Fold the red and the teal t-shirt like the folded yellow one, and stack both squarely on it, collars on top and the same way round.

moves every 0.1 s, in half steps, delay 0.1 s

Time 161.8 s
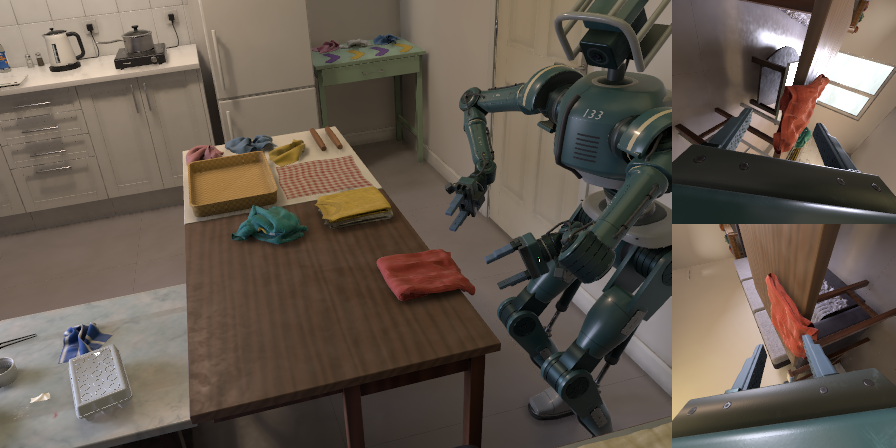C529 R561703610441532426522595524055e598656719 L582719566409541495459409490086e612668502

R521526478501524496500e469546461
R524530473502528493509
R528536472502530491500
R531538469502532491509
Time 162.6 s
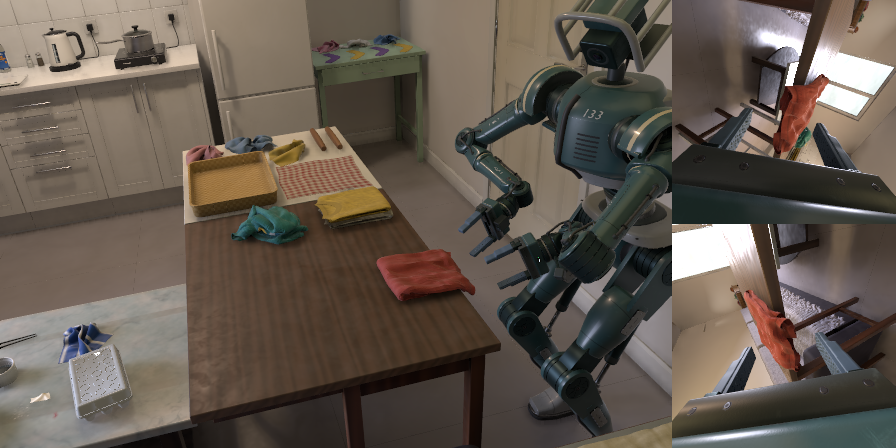C529 R572717599420540455539591513085e593685693 L582719566409541495459409490086e612668502

R510512491501512498500
hold
hold
R500500500
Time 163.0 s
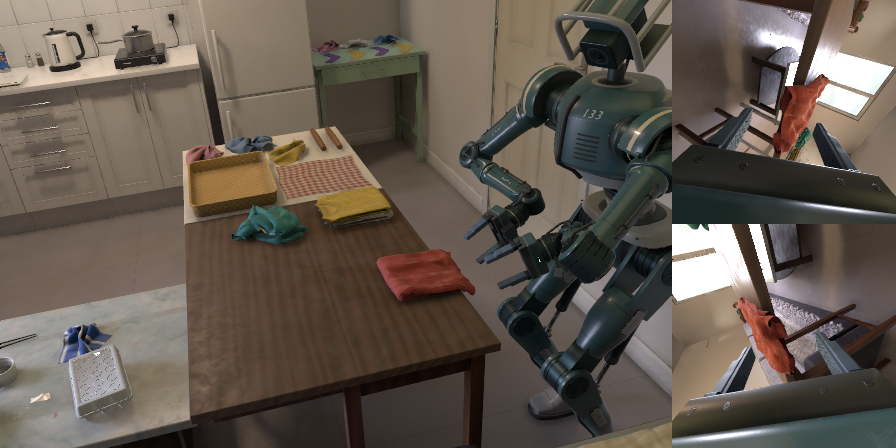C529 R574719597418542461541591511085e594689689 L582719566409541495459409490086e612668502

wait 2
R491504498500500500505 L492504500500500500504e505504496
R482506497500500500512 L484508500500500500511e510508491
R476506496 L477510498e515510488
R474506495500500500506 L472510497500500500506e519512486
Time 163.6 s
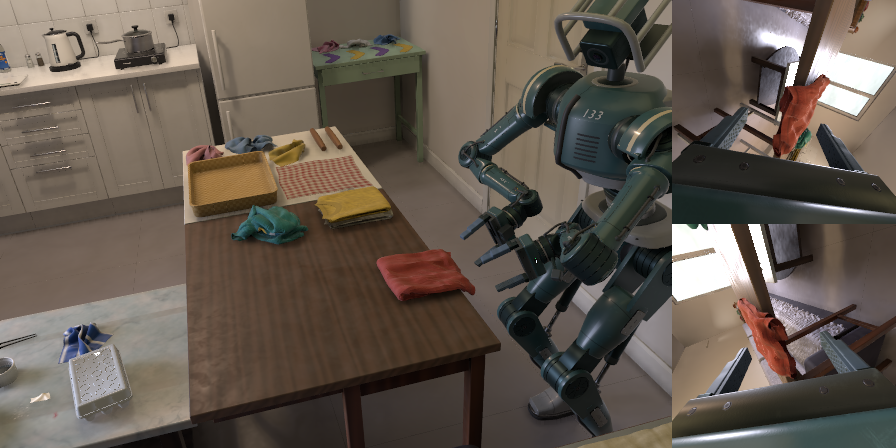C529 R571720597418542461541591511097e593688689 L579720566409541495459409490097e614670500

R469506494 L468508496
R466504491 L466504497
R464502491e482486495 L464500495
R464500489 L461500494
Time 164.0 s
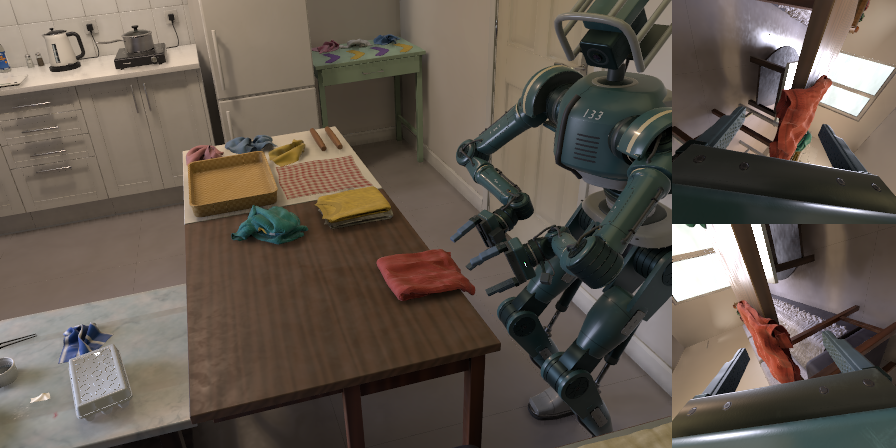C529 R564721595418542461541591511103e590686688 L571721565409541495459409490102e615669499

R462500490 L461500494
R464500489 L463500494
R466500489 L467500492
R472500489 L469500492
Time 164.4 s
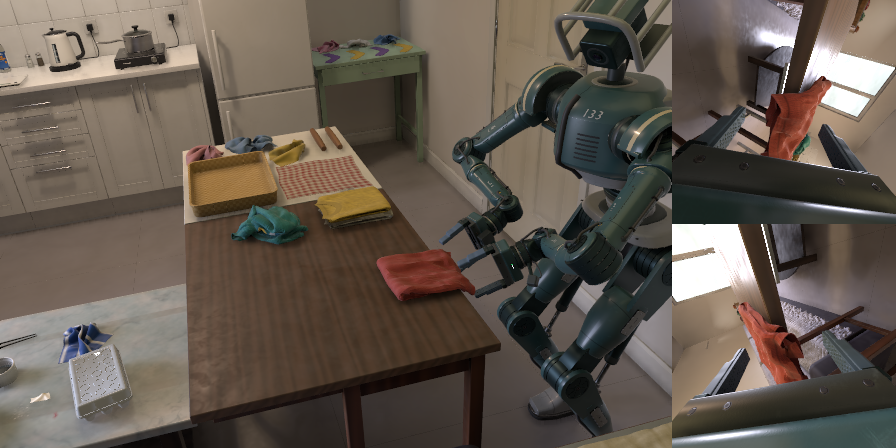C529 R556721593418542461541591511103e588684686 L563721564409541495459409490102e614667498

R475500492 L475500492
R479498493 L479500493
L489500497
R498500499
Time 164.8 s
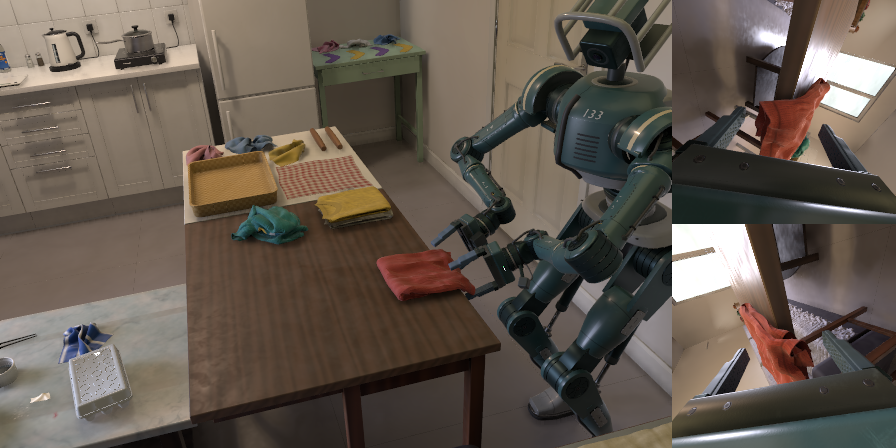C529 R552721591418542461541591511103e586684685 L559721562409541495459409490102e613665498

hold
hold
R493500498 L493500498e494492502
R486500495 L484498496
R482500495 L482498497
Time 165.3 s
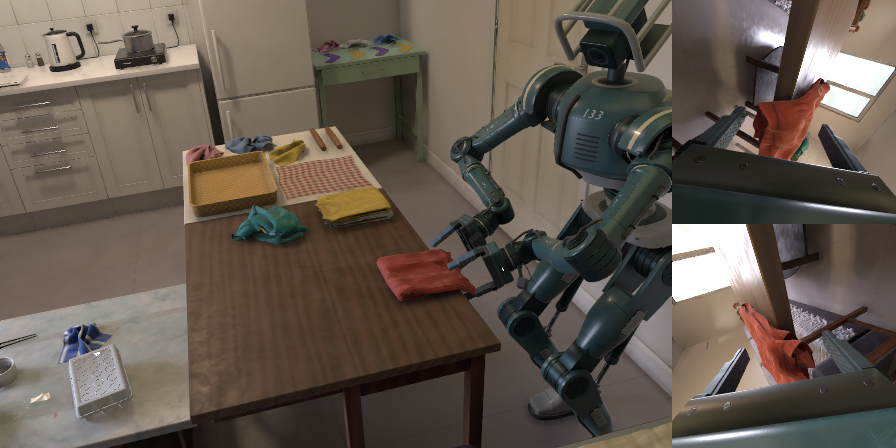C529 R550721591418542461541591511103e586684685 L557721562409541495459409490102e613664498

R484500496 L487500497
R489498497 L491500498
R495498497500500500490 L493498498500500500490
R498498499 L496496499
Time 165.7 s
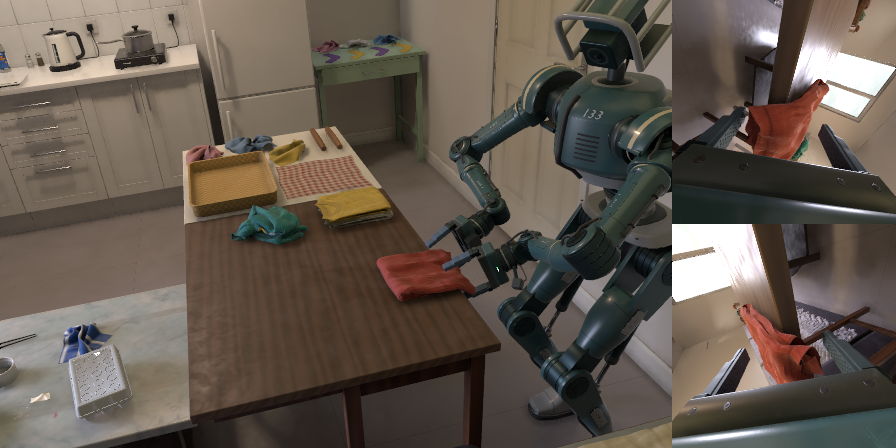C529 R548721590418542461541591511099e585683684 L555721562409541495459409490096e612664498

R500496500500500500484 L500494500500500500487
R502494501 L502492501
R502492501500500500491 L502490499500500500491
R504490501 L502490499
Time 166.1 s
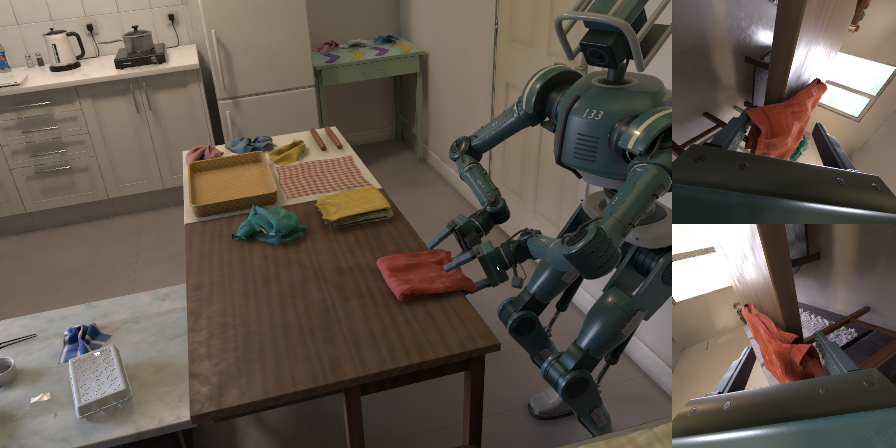C529 R548720590418542461541591511075e585683684 L555719562409541495459409490075e612663498

R504490501500500500491 L504490501500500500491
R504490501 L505488503
R502490501500500500491e494494502 L504488501500500500491
R505490503e494492502 L504492501
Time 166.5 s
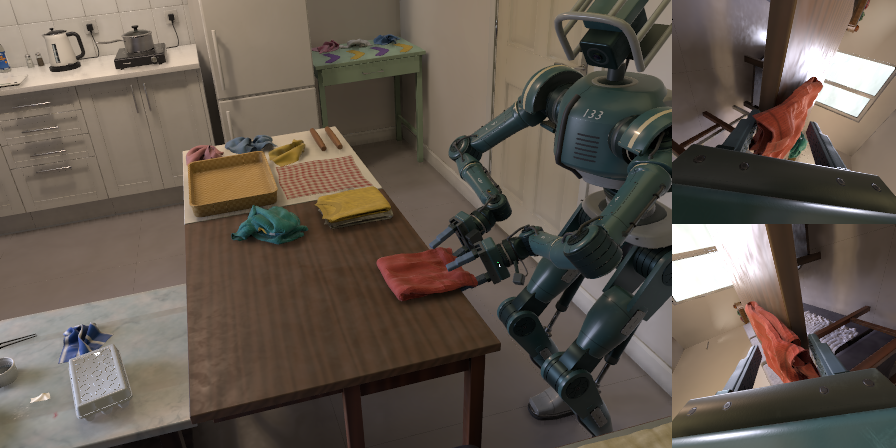C529 R549717590418542461541591511058e584682685 L556717562409541495459409490058e612662497

R505492503500500500491 L504494501500500500491
R504494501 L505494503
R504498499500500500492 L504496501500500500491
R504502499 L504500501
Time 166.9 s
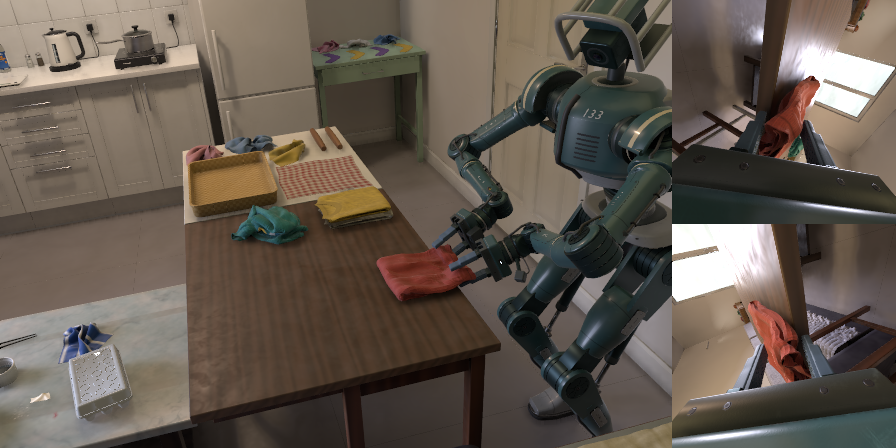C529 R550716591418542461541591511041e584681685 L557716562409542495459409490041e613662497

R504504501500500500491 L504504501500500500492
R505506503 L505508503
R505508503500500500492 L504510501500500500490
R504510501 L504510501500500500490
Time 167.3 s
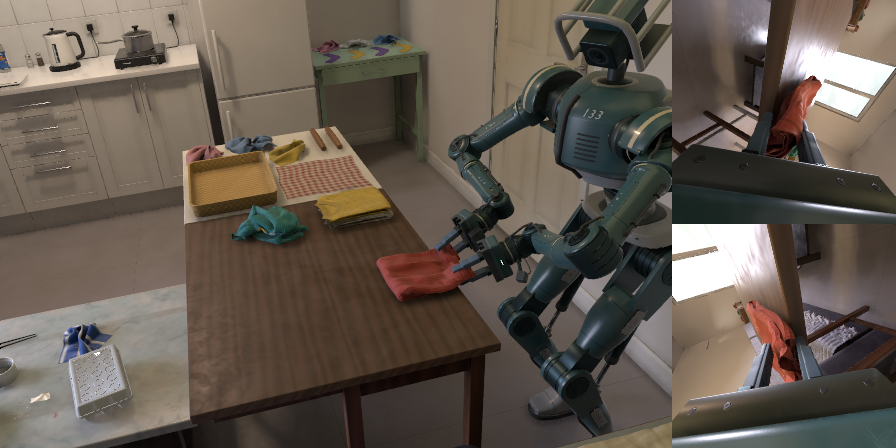C529 R551718591418542461541591511025e585682685 L558717562409542495459409490023e613663497

R504510501500500500490 L504510501500500500490
R504510501500500500490 L502510501500500500490
R502510501500500500492 L502510501500500500493
R502508499500500500493 L502508501500500500495
